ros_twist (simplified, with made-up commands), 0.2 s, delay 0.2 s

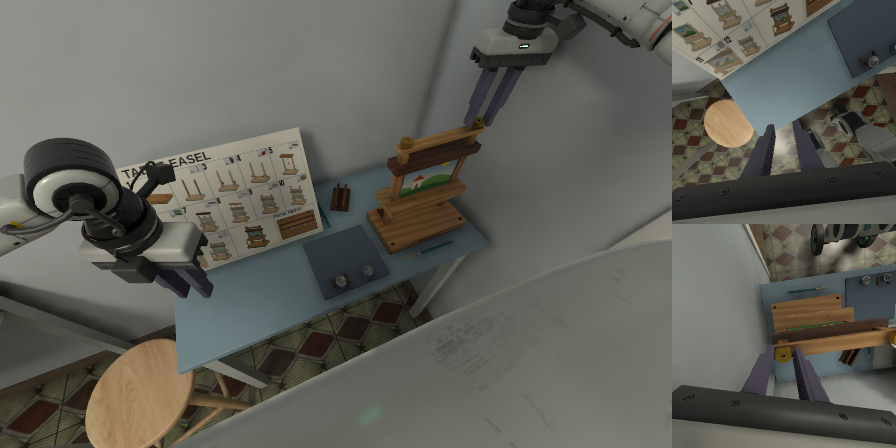R 510 -538 1036, 0 0 -100, 29 96 0, 33. L 401 129 927, 0 0 -100, -38 -92 0, 30. Base. Head -23 53. Camera 139 -29 1352, 56 -24 -80, -39 -92 0

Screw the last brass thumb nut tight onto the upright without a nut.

right_twist: {linear: {x: 0.000, y: 0.000, z: 0.000}, angular: {x: 0.00, y: 0.00, z: 0.00}}
right_gripper: {position: 0.000}
left_twist: {linear: {x: 0.000, y: 0.000, z: 0.000}, angular: {x: 0.00, y: 0.00, z: 0.00}}
left_gripper: {position: 0.030}
cmd_vel: {linear: {x: 0.000, y: 0.000}, angular: {z: 0.00}}
head: {pan: 0.00, tilt: 0.00}
